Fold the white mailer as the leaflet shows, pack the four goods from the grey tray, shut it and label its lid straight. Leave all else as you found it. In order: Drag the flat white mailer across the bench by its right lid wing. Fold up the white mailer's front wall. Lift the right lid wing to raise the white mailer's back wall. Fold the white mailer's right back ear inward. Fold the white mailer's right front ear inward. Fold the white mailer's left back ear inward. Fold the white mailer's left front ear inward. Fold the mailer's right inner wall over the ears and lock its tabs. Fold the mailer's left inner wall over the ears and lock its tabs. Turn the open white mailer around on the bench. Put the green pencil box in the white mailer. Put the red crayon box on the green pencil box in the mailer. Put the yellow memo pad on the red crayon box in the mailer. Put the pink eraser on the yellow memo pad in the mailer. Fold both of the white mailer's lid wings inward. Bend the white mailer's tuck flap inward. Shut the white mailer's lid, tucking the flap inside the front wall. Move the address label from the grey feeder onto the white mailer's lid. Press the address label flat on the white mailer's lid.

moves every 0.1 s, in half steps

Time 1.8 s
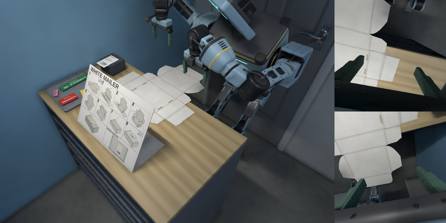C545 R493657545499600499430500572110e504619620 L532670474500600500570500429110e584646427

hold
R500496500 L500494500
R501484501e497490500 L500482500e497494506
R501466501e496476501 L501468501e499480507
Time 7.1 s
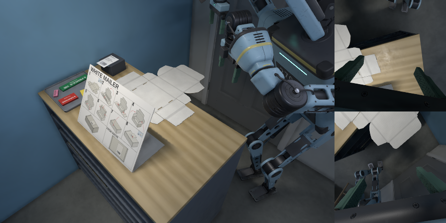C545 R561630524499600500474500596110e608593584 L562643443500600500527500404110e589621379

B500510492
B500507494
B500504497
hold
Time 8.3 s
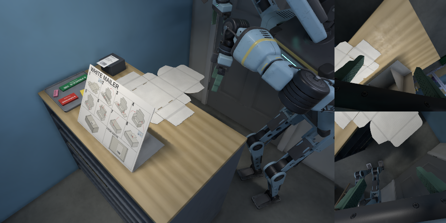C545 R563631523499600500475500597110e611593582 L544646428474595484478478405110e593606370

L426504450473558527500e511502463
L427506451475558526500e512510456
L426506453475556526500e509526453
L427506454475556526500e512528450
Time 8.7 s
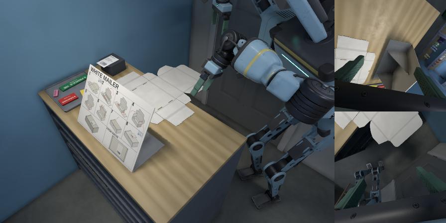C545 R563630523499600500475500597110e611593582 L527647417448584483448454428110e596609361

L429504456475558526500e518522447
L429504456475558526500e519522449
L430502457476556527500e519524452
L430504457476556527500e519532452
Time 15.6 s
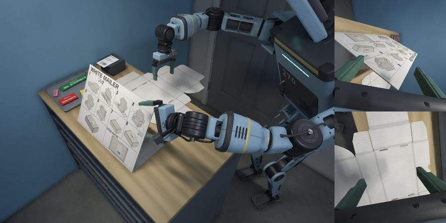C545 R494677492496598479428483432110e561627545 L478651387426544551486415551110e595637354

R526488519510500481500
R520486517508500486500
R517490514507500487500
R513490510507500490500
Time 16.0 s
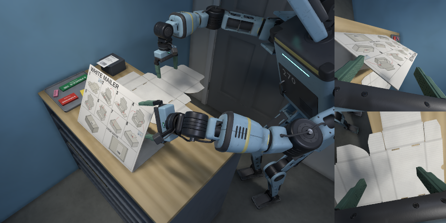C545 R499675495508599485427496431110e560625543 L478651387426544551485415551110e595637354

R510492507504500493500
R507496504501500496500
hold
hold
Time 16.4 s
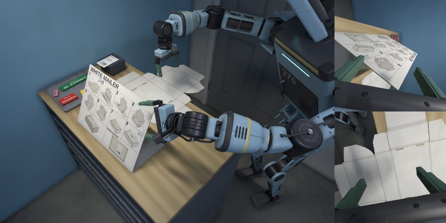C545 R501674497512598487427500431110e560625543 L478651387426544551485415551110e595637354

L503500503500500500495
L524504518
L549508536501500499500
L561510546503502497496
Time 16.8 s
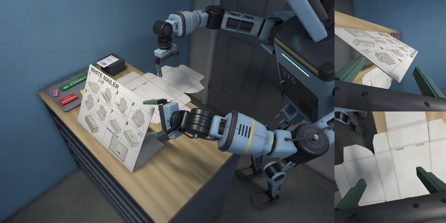C545 R501674497512598487427500431110e560625543 L481651390426544551485415551105e599638348

L570512557506502497500
L584518571506502497494
L589526584504502496500e531492460
Re500492497 L583530589506502494495e517494477
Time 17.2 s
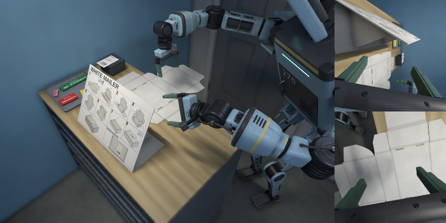C545 R501674496512598487427500431110e560625543 L500656406427544553484414548095e606638337

L572540595506504494500
L562550600507504496494
L558556604506502494500
L557556603506502494494
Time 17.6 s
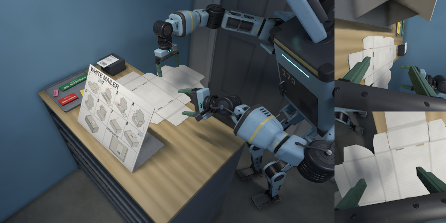C545 R501674496512598487427500431110e560624543 L514664424430544556482413545084e605645339

L557554603507502496500
L555554601507502496495
L555554601506502494500
L557554603506502494494
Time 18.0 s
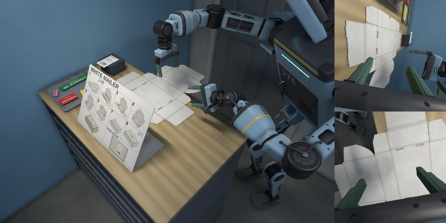C545 R501674496512598487427500431110e560624543 L528678450433544560478411541073e602660350

L557554603507502496500
L555556601506502497494
L556556600506502497500
L558556601506500494495
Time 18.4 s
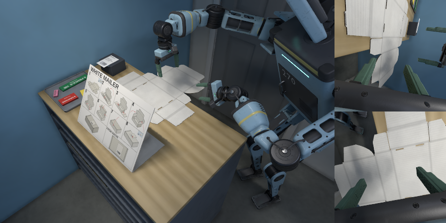C545 R501674496512598487427500431110e560624543 L540689472435543563477410537061e602675366

L557556603506500494500
L557556603506502497500
L538560593506502497500
L510564579
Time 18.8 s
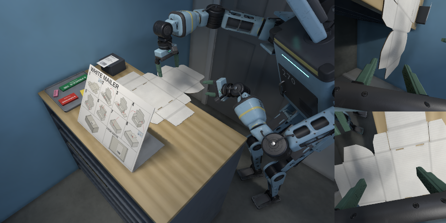C545 R501674496512598487427500431110e560624543 L551700492437542565474409534056e606688385

L495548551501500499500
L496522518501500499497
hold
hold
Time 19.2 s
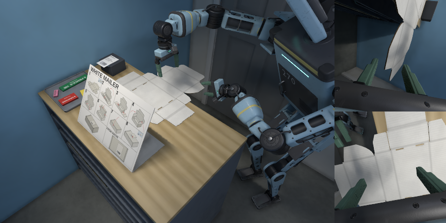C545 R501674496512598487427500431110e560624543 L551708501437542565473409532053e608690391

L500500500
hold
hold
L497502503
L482512521
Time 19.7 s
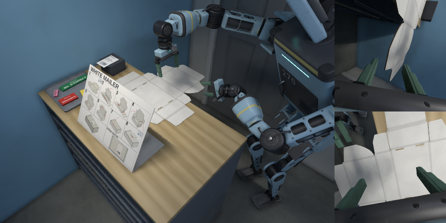C545 R501674496512598487427500431110e560624543 L550709502437542565473409532053e608690392

L467522540
L460526550
L462524547500500500483
L479510527
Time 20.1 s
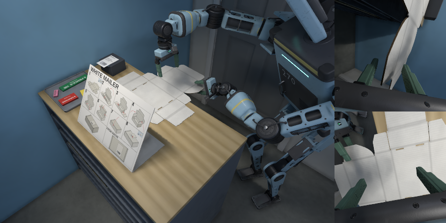C545 R501674497512598487427500431110e560624543 L542714512437542565473409532045e607688404

L494498509499500501466
L500494500
L500494500500500500476
L500494500
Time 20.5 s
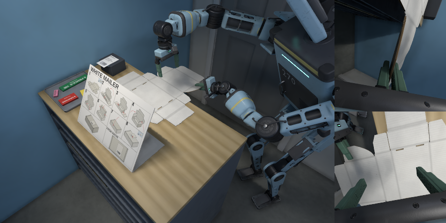C545 R501674496512598487427500431110e560624543 L542713512437542565474409532003e606687405

L500494500
hold
hold
hold
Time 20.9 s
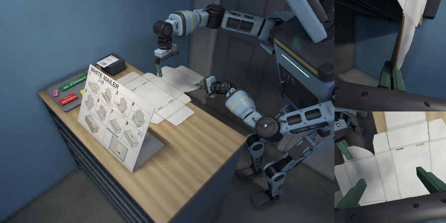C545 R501674496512598487427500431110e560624543 L542712512437542566474409532002e606686405

R512510453507512498500 L518500473499504499500
R526518408511522497500 L537500447500508497500
R530520386514524497500 L546500436501508499500
R530520389514526497500e485500427 L547500440501508499500
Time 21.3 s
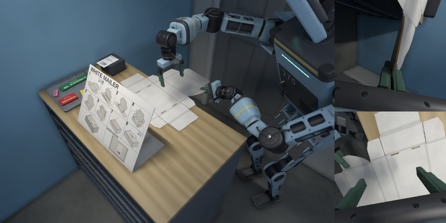C545 R506677477513599494418507444110e557625533 L550712501440542569475409533002e607689393

R531522394511526497500e485498418 L547500443500510497500
R530520395511526497500e489500411 L546500441500510497500
R528520391511526497500e493506401 L547502440500510497500
R528522391511524497500e499510393 L547502440500508497500
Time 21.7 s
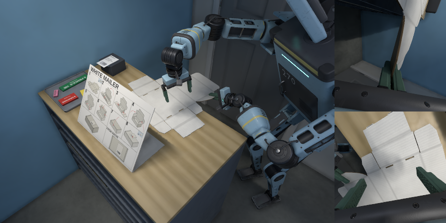C545 R512682453515599500408514462110e555625514 L560712488446542573477409535002e610690376

R528520394513524498500 L546500441500508497500
R527518401513524498500 L546500441501510499500
R519510438507514498500 L544500440501510499500
R507504479 L544500440499508499500
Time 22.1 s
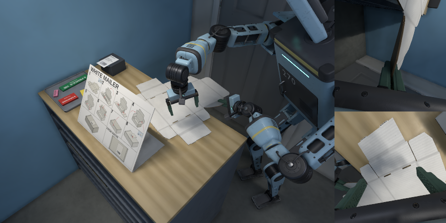C545 R517685436517598505405518476110e558628492 L570711475452542577479409536002e615688360

L545500443499508499500
L545502443500510497500
L543502439500510497500
L543502439500508497500
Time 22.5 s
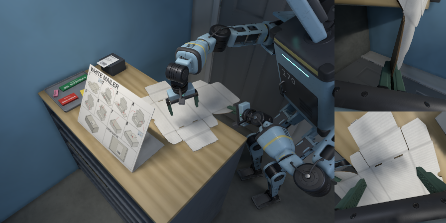C545 R517686436517598505405518476110e558628492 L580711462458542580481409537002e621683345

L543502439500508497500
L543502439499510499500
L542502437499510499500
L542502437500508497500
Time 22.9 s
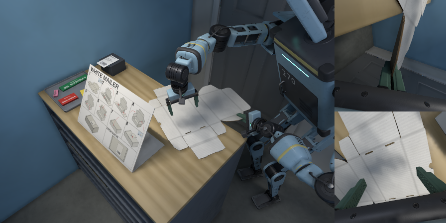C545 R517685436517598505405518476110e558628492 L590711448464542583484409539002e630675331

L542502437500508497500
L542502437499510499500
L542502437499510499500
L542502437500508497500
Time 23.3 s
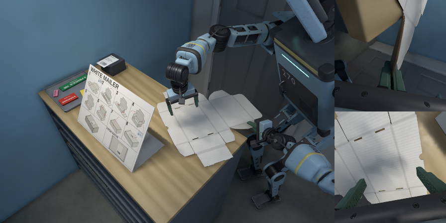C545 R517685436517598505405518476110e558628492 L598711436469542586487409540002e639663320

L540502439500508497500
L542504437497510497500
L542504437497510497500
L540504441499508499500
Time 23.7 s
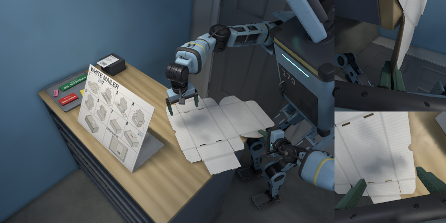C545 R517685436517598505405518476110e558628492 L607711422475541588490409540002e646648313

L524504464
L508502489
hold
hold
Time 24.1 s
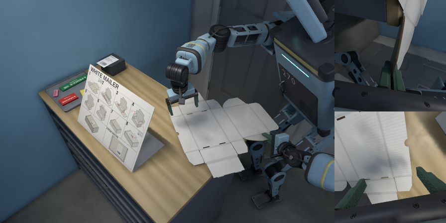C545 R517685436517598505405518476110e558628492 L611711418477541588491409540002e649643312

L500508500493502502500
L499514499487502507500
L497516500486500511500
L499516501486500511500
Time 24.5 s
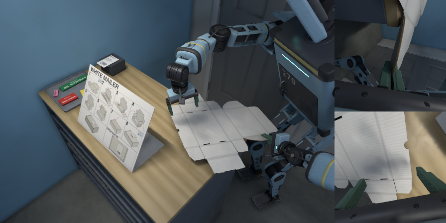C545 R517685436517598505405518476110e558628492 L610713417473546585498412547002e650645311

L500516500486500509500
R500504500 L500516500486500509500
R500526500 L500516500486500509500
R499548499 L499516499486500509500
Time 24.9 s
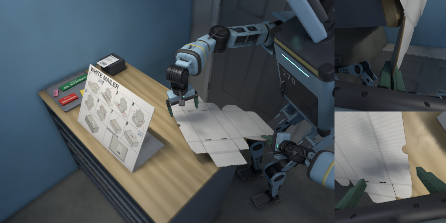C545 R517689436517598505405518476110e558629492 L610715417469551580507417555002e652648311

R500558497 L499512499490500504500
R500560497
R500560497e504526493
R503554497500498500492
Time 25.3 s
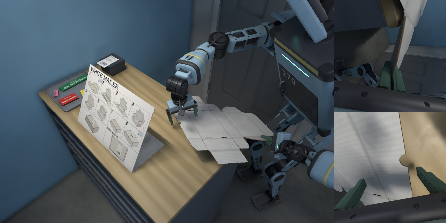C545 R517702436517598505405518476110e558636490 L610716417468552579509419557002e653649311

R504534499
R507512501500500500492
R510502504
R510502504499500501500 L500504500499498496500
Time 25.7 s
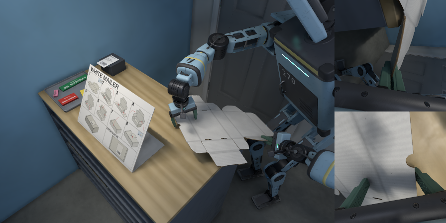C545 R519705436517598505405518475096e558638491 L610716417468552579509419557002e653649311

R504506501496500510500 L501500501504498490500
R500508500495500517497 L499496501508498486500
R500510500495500520500 L499494501510500484500
R501514501495500523497 L497494500513500484500
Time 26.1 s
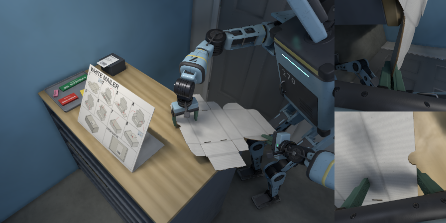C545 R519706436506600502403507475094e556636499 L611714417471549582503415552002e651646311

R503514500495498523500e495486534 L497494500513498484500
R501514499493498521496e496488530 L497494500510498484500
R503514500493498521500e496490527 L496492501510498484500
R503512500493498524493 L496492501511498486500
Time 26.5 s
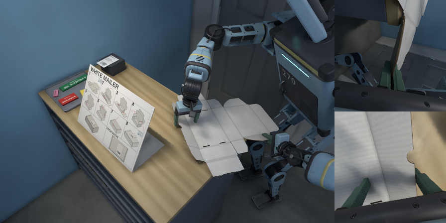C545 R519708436488599497404488475088e555634505 L611712418477543587493410543002e648643312

R504504501492500531500 L496496499507498490500
R506498503491500535494
R509500503490498530500
R507504501493498524494
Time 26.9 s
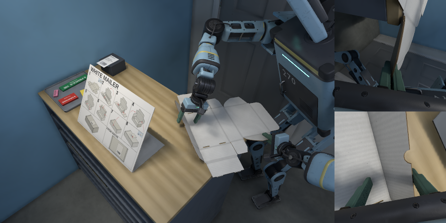C545 R520706436466594491409465477081e555630511 L611711418478542588491409541002e647642312

R506504503495500520500
R506506503495500520491
R509506503493500527500e500496506
R516506504493498530477e500498506 L494504500
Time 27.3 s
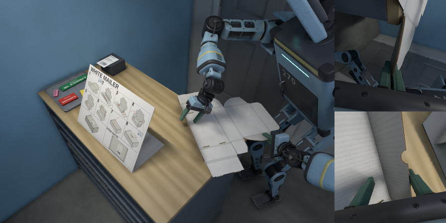C545 R521705437452587488416450479071e555628514 L611711418478541588491409540002e647642312

R518512504e500504503
R520522505500500503470e500506500
R521524507501500499500e500510500
R521524507503500497472
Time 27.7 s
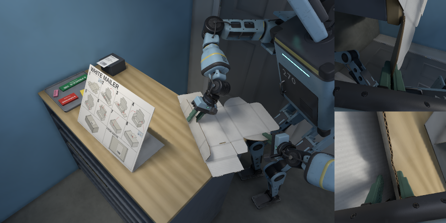C545 R525706438445583486420444479030e555628515 L611711418478541588491409540002e647642312

R518520507501500499500
R517518505
R517518505
R513516504503498494513
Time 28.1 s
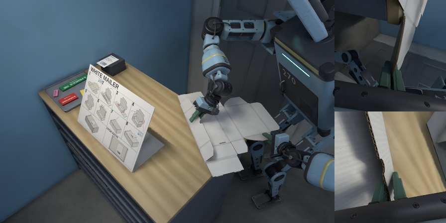C545 R527708438444582485421442480013e555630515 L611711418479541588491409540002e647642312

R504514501505498486500
R496510499508500477530
R491512497508500474500
R493510499508500474525
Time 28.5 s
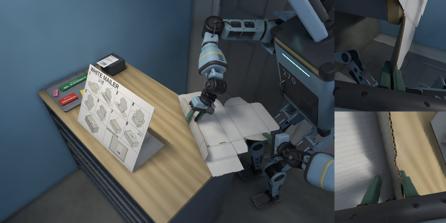C545 R525706438455589488414454478046e555628515 L611711418479541588491409540002e647642312

R489506497508500474500
R490510496505498474516
R490512496494498477500
R493516499484496476510
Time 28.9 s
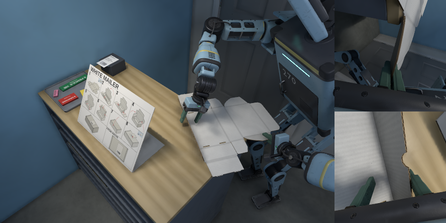C545 R522706437470595488408468477069e555629514 L611711418479541588491409540002e647642312

R489518497478496476500
R491522497477496478510
R490522496479496479500
R493526496479496479510
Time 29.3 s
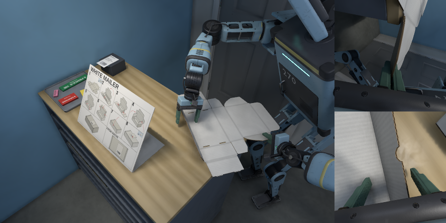C545 R519707437489595470404482478090e555635521 L611711418479542588491409541002e647642312

R490528496477498480500e502538516
R493530496476498479511
R489530494477498480500
R493532496480496483500
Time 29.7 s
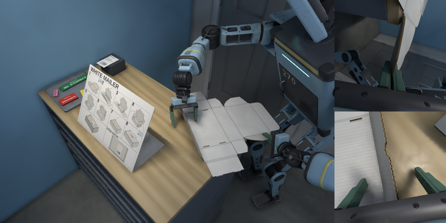C545 R517708437507589454403496477104e556643524 L611711418479542588491409541002e647642312

R496530496487498493500
hold
R496526496
R496526496499502507500
hold
